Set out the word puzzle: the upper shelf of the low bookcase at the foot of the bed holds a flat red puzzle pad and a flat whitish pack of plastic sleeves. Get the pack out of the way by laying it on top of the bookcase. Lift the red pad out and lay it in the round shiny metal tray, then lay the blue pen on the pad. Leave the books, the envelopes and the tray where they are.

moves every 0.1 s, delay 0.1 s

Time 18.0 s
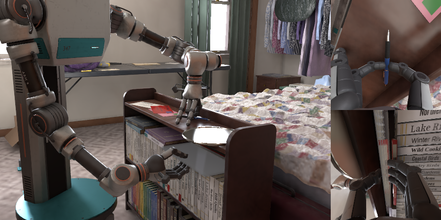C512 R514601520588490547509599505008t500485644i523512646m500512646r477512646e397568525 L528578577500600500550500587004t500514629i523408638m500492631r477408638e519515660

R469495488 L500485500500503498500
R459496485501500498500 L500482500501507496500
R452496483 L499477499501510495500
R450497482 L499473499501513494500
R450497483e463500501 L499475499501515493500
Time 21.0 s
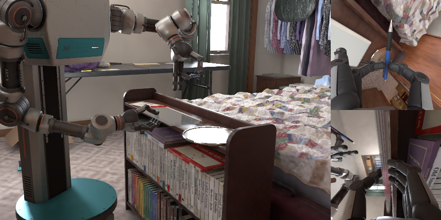C512 R490578579588496547504600502008t500486644i523512646m500512646r477511646e356564550 L529534571549579464573440467004t500514629i523409638m500492631r477408638e523489672

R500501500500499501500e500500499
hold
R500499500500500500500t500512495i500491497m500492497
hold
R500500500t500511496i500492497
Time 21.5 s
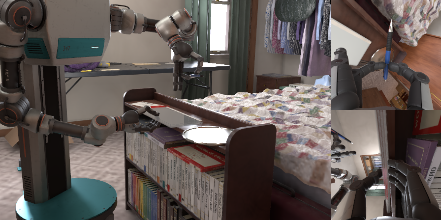C512 R490579579588497547503600502008t500486644i523512646m500512646r477511646e357564550 L529534571549579464573440467004t500514629i523409638m500492631r477410639e523489672

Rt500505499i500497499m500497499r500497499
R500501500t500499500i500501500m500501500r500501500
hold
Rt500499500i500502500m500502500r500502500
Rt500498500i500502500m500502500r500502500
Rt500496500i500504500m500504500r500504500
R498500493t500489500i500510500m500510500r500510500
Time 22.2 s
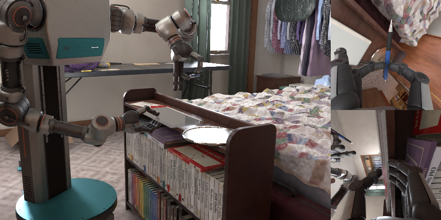C512 R490579579588496547503600502015t500482644i523515647m500515647r477515647e357564550 L529534571549579464573440467004t500514629i523409638m500492631r477410639e523489672

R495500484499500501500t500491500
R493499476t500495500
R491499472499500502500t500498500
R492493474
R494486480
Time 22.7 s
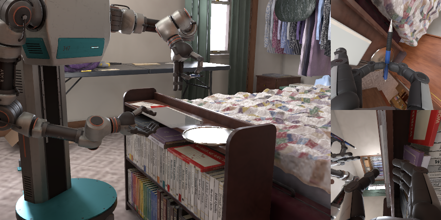C512 R486578568588500547501600500031t500475645i523524647m500524647r477524647e353566541 L529534571549579464573440467004t500514629i523409638m500492631r477410639e523489672

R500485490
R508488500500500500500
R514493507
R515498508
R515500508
